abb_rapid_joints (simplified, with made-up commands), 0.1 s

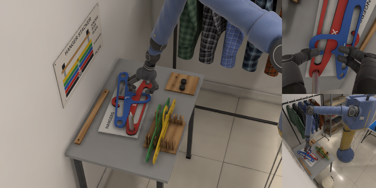R joints 19 101 -103 87 7 3 130, 151 -1005 848, 22 -18 -96, 72 -64 28, 50, tips 0 -38 162, 15 35 161, -15 34 161. Torso joints 928. Base. Camera 1211 302 2504, -45 -55 -71, -75 66 -3
MoveAbsJ [18.6,101.1,-103.0,87.2,7.3,3.2,129.7], v10, fine, tool0;
g_MoveTo 49.5;
Set_thumb [0.0,-37.6,162.0];
Set_index [15.2,34.5,160.8];
Set_middle [-15.2,34.4,160.8];
Set_torso [927.8];
Set_base [0.0,0.0,0.0];

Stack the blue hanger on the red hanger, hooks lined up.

MoveAbsJ [19.8,98.0,-92.8,77.7,-14.1,16.3,127.1], v500, fine, tool0;
Set_thumb [0.0,-36.8,162.0];
Set_index [15.2,34.5,160.5];
Set_middle [-15.2,34.5,160.5];
Set_base [-0.1,0.0,0.0];
